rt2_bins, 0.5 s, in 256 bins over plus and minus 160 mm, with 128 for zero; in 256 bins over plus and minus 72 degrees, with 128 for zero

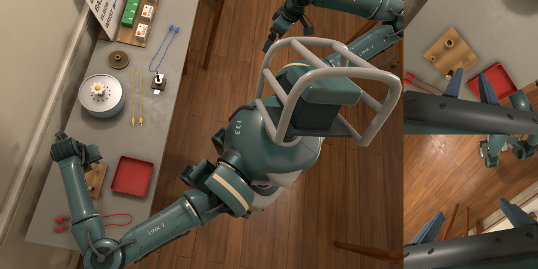R 233 -345 300, 0 0 -100, 0 100 0, 110. L 433 414 133, 1 0 -100, -37 -93 0, 32. Base. Camera 117 338 1026, 10 -29 -95, -75 -65 12

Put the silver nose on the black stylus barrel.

0 128 128 128 128 128 128 0 126 138 86 128 128 151 181 128 128 128
